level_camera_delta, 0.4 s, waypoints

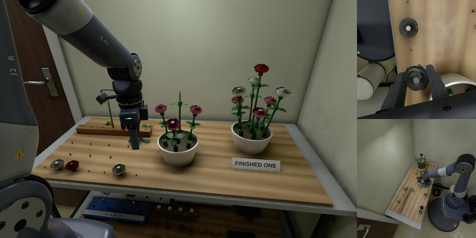R -142 340 490, -1 100 -3, -9 3 100, 34. Base. Camera 477, -2 48 88, 100 4 0

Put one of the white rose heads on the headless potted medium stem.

R570396581489471505498 B500500500
